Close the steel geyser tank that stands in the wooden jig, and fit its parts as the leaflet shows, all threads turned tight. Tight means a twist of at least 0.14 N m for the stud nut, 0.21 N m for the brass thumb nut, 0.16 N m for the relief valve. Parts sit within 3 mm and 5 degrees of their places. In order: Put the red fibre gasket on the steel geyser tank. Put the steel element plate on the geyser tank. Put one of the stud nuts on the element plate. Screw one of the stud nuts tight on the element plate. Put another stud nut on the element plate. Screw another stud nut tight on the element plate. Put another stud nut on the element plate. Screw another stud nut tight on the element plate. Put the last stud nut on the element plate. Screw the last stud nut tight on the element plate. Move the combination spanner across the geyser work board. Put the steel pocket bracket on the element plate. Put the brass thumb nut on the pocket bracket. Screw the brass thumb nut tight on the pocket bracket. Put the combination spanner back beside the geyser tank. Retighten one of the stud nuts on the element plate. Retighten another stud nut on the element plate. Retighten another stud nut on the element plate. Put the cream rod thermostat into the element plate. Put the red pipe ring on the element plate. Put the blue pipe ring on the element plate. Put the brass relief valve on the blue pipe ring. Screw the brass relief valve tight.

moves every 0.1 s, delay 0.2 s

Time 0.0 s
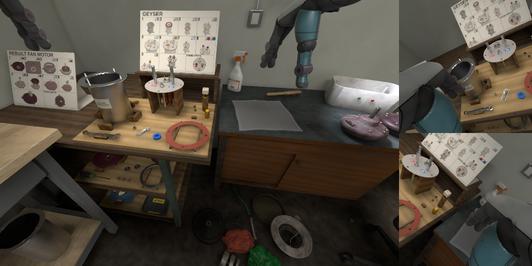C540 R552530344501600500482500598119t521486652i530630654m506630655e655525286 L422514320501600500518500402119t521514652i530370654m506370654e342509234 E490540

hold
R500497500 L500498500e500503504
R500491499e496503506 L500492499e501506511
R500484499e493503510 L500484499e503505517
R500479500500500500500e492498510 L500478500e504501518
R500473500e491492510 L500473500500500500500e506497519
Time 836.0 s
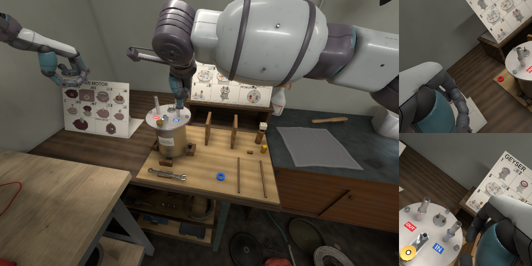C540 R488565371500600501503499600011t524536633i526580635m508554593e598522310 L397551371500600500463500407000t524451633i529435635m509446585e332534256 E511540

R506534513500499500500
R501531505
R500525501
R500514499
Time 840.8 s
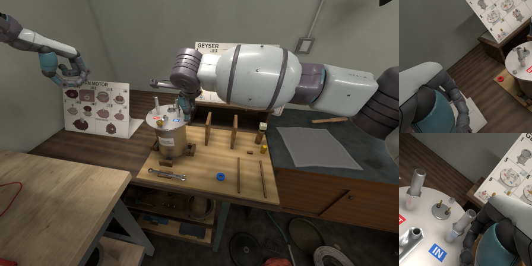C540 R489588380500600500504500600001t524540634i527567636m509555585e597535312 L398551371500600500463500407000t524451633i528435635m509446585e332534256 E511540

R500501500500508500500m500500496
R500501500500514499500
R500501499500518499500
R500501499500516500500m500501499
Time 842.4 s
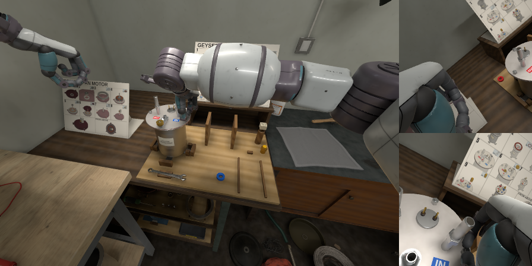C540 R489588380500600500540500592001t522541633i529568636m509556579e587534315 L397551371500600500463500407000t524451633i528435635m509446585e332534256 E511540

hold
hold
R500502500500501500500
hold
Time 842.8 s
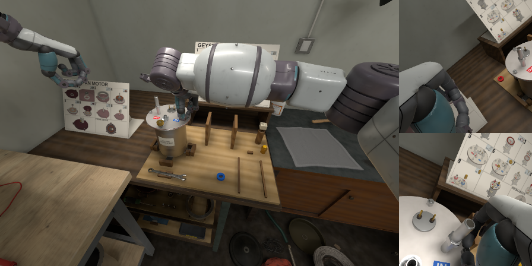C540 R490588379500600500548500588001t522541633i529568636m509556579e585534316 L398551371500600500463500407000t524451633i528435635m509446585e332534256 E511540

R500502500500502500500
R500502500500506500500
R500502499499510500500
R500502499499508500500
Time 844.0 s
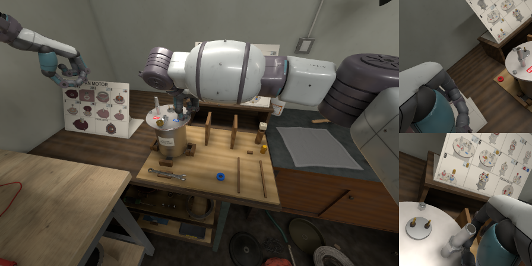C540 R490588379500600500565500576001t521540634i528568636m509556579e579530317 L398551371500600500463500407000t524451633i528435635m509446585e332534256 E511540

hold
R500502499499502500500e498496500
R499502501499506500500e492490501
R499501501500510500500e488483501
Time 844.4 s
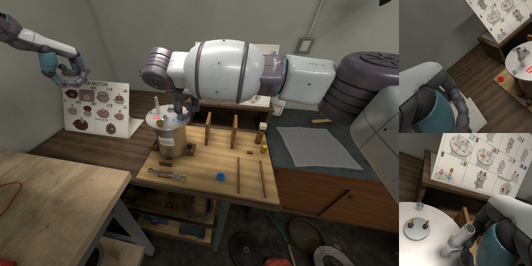C540 R490588379500600500565500576001t524540633i527568636m509556579e579530317 L397551371500600500463500407000t524451633i528435635m509446585e332534256 E511540

R499501501500508500500
hold
hold
hold
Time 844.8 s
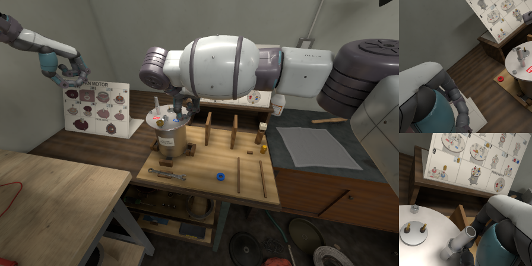C540 R490588379500600500572500569001t523540633i527568636m509556579e576525318 L398552371500600500463500407000t524451633i528435635m509446585e332534256 E511540

R500500501500500500500
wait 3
R500501500t504511495i502491495
R500501500500501500500t500502499i500498499e497494500
Rt500499500i500501500e498490499
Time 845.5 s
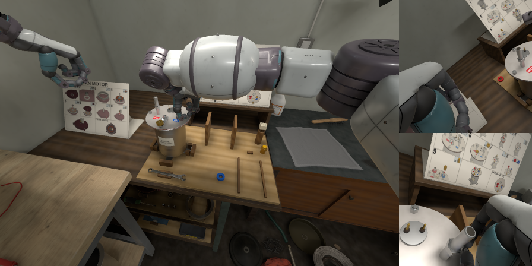C540 R490588379500600500572500569001t524540633i527568636m509556579e576525318 L398552371500600500463500407000t524451633i528435635m509446585e332534256 E511540

R500501501500501500500
Rt501499500i500502500
Rt501498500
R500501500t500495500i499505500
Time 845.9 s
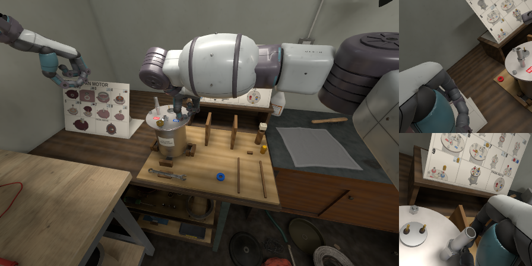C540 R490589379500600500573500569004t523539633i527569636m509556579e576523317 L398552371500600500463500407000t524451633i528435635m509446585e332534256 E511540

Rt501492500i499510499m500499506
Ri499510499m500498509
Rt500499500m500498509
Rt500502500m500500507
Rt500504500m500501505e500494499 Li500502499
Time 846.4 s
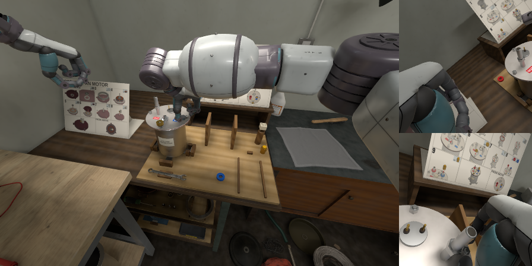C540 R490589379500600500573500569015t524531633i526580635m509554586e576523317 L398552371500600500463500407000t524451633i528435635m509446585e332534256 E511540

hold
Rt500503500
R500500500i500499500m500500501e498496500
hold
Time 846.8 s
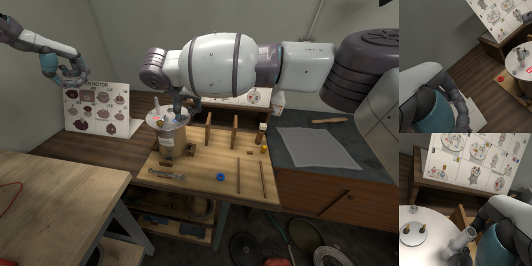C540 R490589379500600500573500569012t524535633i526581635m509554592e576522317 L398552371500600500463500407000t524452633i528435635m509446585e332534256 E511540

hold
R500487500
R500473500
R499459501e498474495
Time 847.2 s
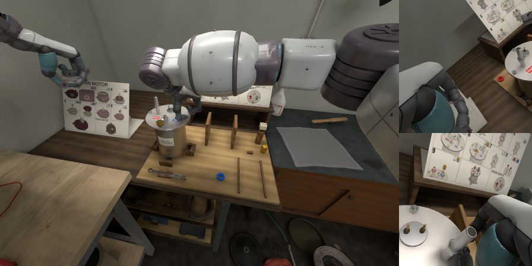C540 R490588379500600500573500569010t524536633i526580635m509554593e575520317 L398551371500600500463500407000t524452633i528435635m509446585e332534256 E511540

R497453503e494458491
R495456507500497500500e492460491
R493467510500492500500
R494482510500487500500
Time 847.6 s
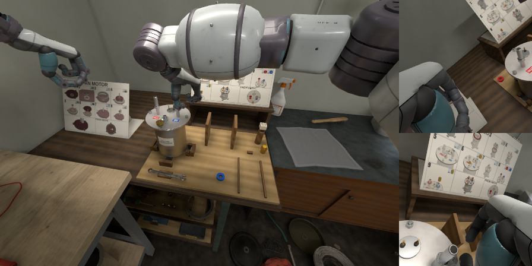C540 R489571380500600500573500569010t524536633i526580635m509554593e573506314 L398552371500600500463500407000t524452633i528435635m509446585e332534256 E511540

R497492508500483500500
R498498505500481500500
R498498504500481500500 Li501501499
R498499505500481501500e517510499
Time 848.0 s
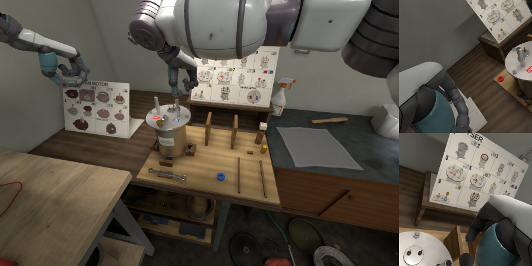C540 R487564384500600499560500580010t524536633i526580635m509554593e575504313 L398552371500600500463500407000t524452633i528435635m509446585e332534256 E511540

R497500506501481501500
R497501506501481501500 Li500501500
R496502506500481501500
R497502506500481501500
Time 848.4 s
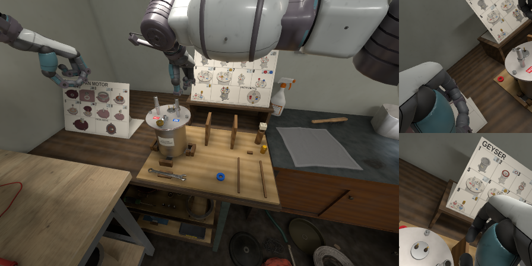C540 R486563386501600500532500595010t524536633i526580635m509554593e583508312 L398552371500600500463500407000t524451633i529435635m509446585e332534256 E511540

R497503507500481500500
R496503507500481500500e511507498 Li500502499
R496504507500481501500e510509499
R496505508500481501500e510510499
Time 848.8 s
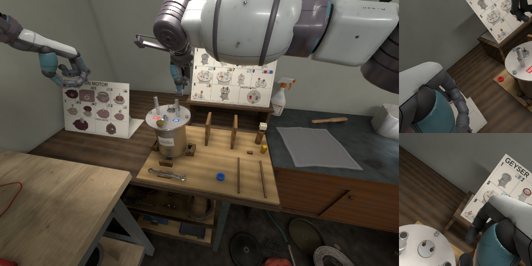C540 R484564388501600500508500600010t524536633i526580635m509554593e587511312 L397552371500600500463500407000t524451633i528435635m509446585e332534256 E511540

R496506508500481501500
R496506508500481501500
R496506508500481501500
R496506508500481501500
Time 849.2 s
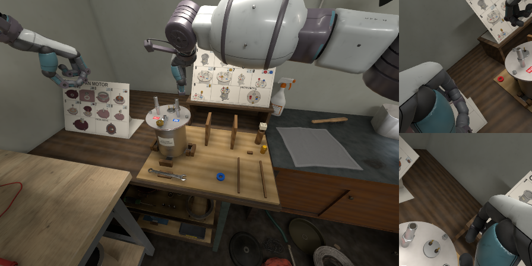C540 R482566392501600500476501597010t524536633i526580635m509554593e591516312 L398552371500600500463500407000t524452633i528435635m509446585e332534256 E511540

R496506507500481501500
R496506507500481500500e500512502
R496506507500481500500
R496506507500481500500
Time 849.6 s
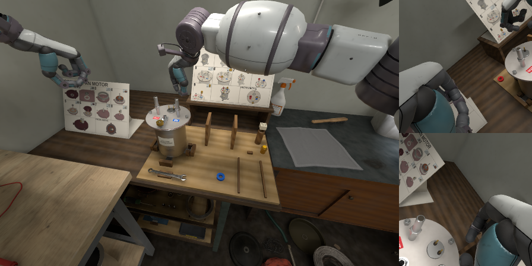C540 R480569395500600500450501586010t524536633i526580635m509554593e591522313 L398552371500600500463500407000t524452633i528435635m509446585e332534256 E511540

R497506507500481501500
R497506506500481501500
R497506505500481500500
R496505505500481500500
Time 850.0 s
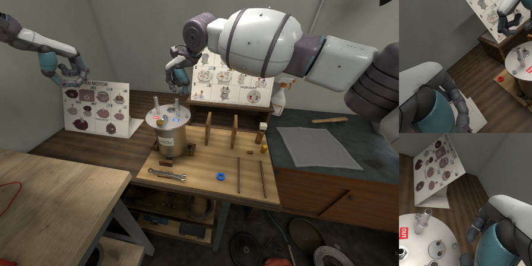C540 R479571398500600500428500569010t524536633i526580635m509554593e589529314 L397551371500600500463500407000t524452633i528435635m509446585e332534256 E511540

R496505505500482500500e488512504
R497506505500482500500e488510503
R497505505500483500500
R497508506500486500500 Li500501499
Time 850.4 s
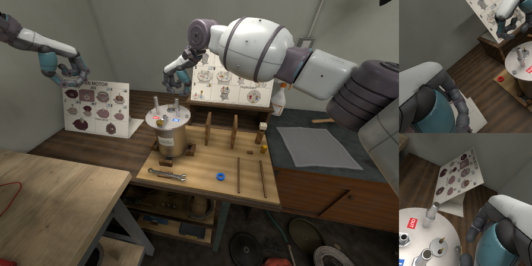C540 R477573400500600500413500550010t524536633i526580635m509554593e585534316 L397551371500600500463500407000t524452633i528435635m509446585e332534256 E511540

R495511508500489500500
R495515509500494500500
R495518508
R498512504
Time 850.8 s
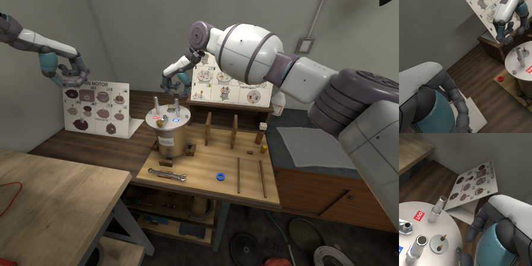C540 R476576402500600500405500530010t524536633i526580635m509554593e578539318 L398552371500600500463500407000t524451633i528435635m509446585e332534256 E511540

hold
R500499500
hold
R499501500500499500500
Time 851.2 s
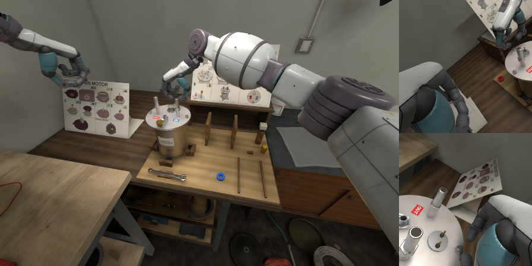C540 R475581404500600500404500528010t524536633i526580635m509554593e576542318 L398552371500600500463500407000t524451633i528435635m509446585e332534256 E511540

R495505500500496500500
R492510499500493500500
R492514499500494500500
R497514500500497500500
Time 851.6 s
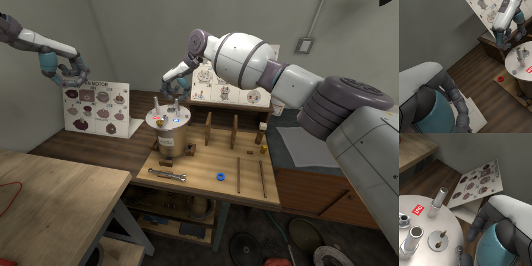C540 R473582404500600500403500525010t524536633i526580635m509554593e573543319 L397552371500600500463500407000t524451633i528435635m509446585e332534256 E511540

R499508500
hold
R500500499
hold
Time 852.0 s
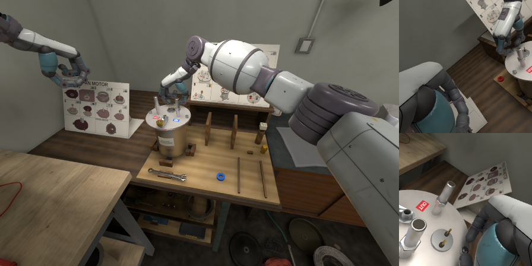C540 R472587404500600500402500520010t524536633i526580635m509554593e571545319 L398552371500600500463500407000t524451633i528435635m509446585e332534256 E511540

R500501500
R500503500e501497500
R500504500500499499500
R500504500
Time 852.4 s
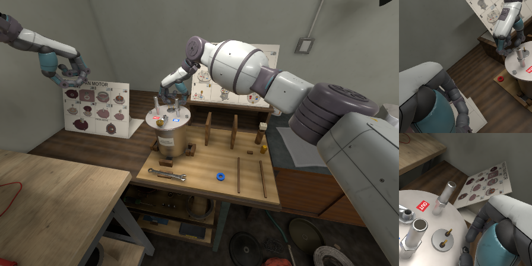C540 R472587404500600500402500520010t524536633i526580635m509554593e572545319 L398552371500600500463500407000t524451633i528435635m509446585e332534256 E511540

R500505500
R501505500
R500500500
Ri500501501
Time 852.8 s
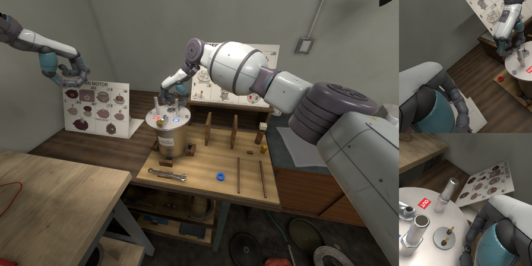C540 R472589404501600500402500520010t524536633i526580635m509554593e571545319 L398552371500600500463500407000t524451633i528435635m509446585e332534256 E511540

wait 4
Ri499500500
R499500500t500503500i500496500
R498499501500501501500t500504500i500495500
Rt500504500
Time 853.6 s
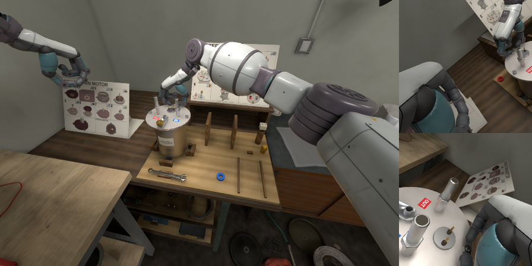C540 R472589404501600500402501520009t524537633i526579635m509554593e571545319 L398552371500600500463500407000t524451633i528435635m509446585e332534256 E511540

Rt500503500i500495500
Rt500498500i500495500
Ri501495500
Ri501495500
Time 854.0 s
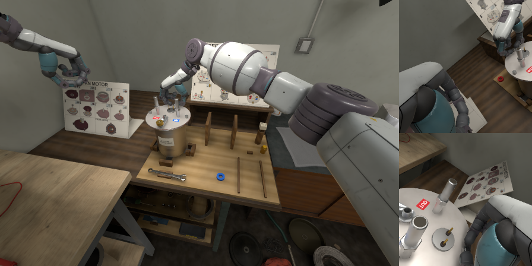C540 R471588404500600500402500521003t524540634i527573635m509554593e571546319 L398552371500600500463500407000t524451633i528435635m509446585e332534256 E511540

Ri500495500
Rt500503499i500499499
Rt501509497i501495496m500500498
Rt502514494i502490493m500499496
